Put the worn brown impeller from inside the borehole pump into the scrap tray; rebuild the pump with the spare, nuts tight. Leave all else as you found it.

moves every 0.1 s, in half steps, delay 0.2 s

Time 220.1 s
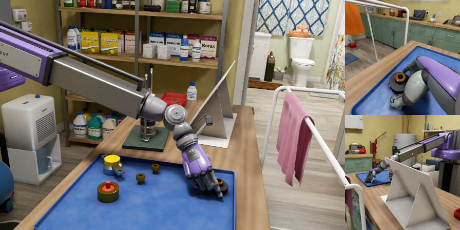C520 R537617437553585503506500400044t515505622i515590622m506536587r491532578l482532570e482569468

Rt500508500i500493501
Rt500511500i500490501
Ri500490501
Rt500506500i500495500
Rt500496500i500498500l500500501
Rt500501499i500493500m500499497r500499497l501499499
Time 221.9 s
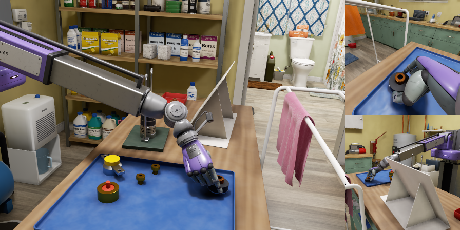C520 R537611437553585503506500400028t515513622i515580623m507532574r492529568l484531558e481562468

R470406543t500509499m500501498r500500497
R457414559
R452422570
R449426576t500511498m500500499
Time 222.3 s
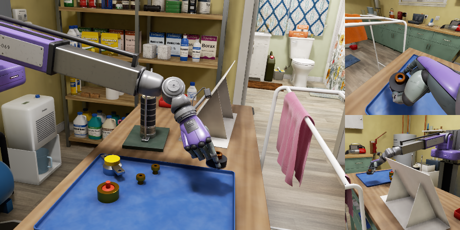C520 R533593444553585503506500400028t515513622i515579623m507532571r492529565l484531556e475546475

R448426578
R446426576
R448426575
R448426575501502501500
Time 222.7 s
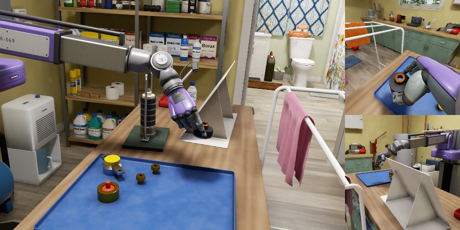C520 R523578459553585503506499400028t515513622i515579623m507533570r492529565l484531556e465533489

R448426575
R449426576
R448428575
R447430579
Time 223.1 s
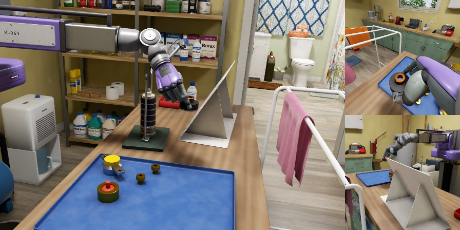C520 R512563474553585502505500400028t515513622i515579623m507533570r492529565l484531556e455520502

R445438580
R442452586
R438466590
R436484593
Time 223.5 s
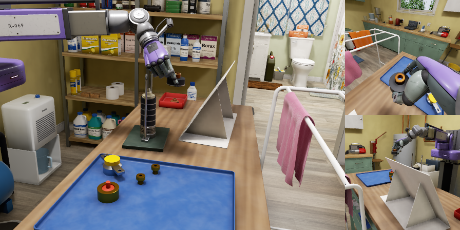C520 R501550491553585502505500400028t515513622i515579623m507533570r492529565l484531556e444510516

R436498593
R438506590
R442508583
R455508565
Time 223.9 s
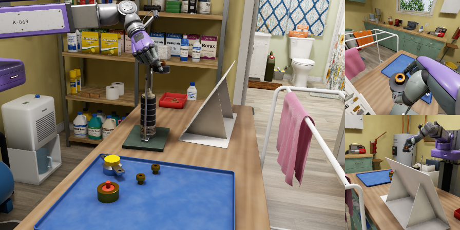C520 R489547510553585502505500400028t515513622i515579623m507533570r492529565l484531556e432509531

R468506545
R485502522
R496500507
hold
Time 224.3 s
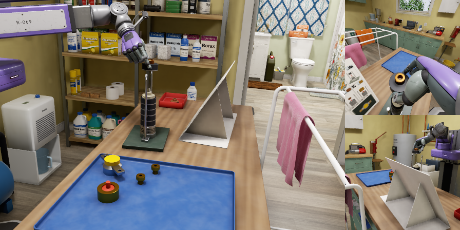C520 R480549522553585502505500400028t515513622i515579623m507533570r492529565l484531556e426511539

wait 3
R497498497
hold
R498498496t502510499r500500498
R500498497
